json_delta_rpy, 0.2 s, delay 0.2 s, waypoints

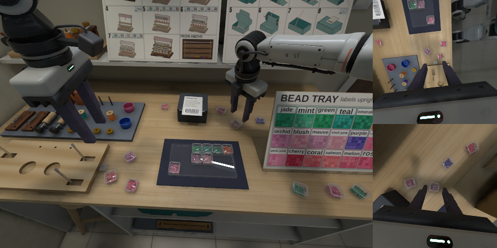R 600 -200 68, 9 -15 -98, -84 -54 0, 51. L 400 221 203, 0 0 -100, -100 0 0, 51. Base. Camera 150 1 481, 69 1 -72, 1 -100 0

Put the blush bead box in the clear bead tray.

{"right": {"position": {"x": 0.0, "y": 0.0, "z": -30.0}, "rotation": {"roll": -0.2, "pitch": 0.2, "yaw": -0.1}}, "left": {"position": {"x": 0.9, "y": 0.1, "z": 0.3}, "rotation": {"roll": -0.4, "pitch": 0.1, "yaw": -0.4}}, "base": {"forward": -0.1, "left": 0.0, "turn_left": 0.0}}
